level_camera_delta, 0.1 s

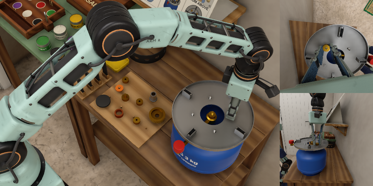R 252 975 611, 0 100 1, -41 0 -91, 24. Camera 1214, -2 82 57, 100 2 0

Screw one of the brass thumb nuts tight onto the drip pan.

R501500500500518500476
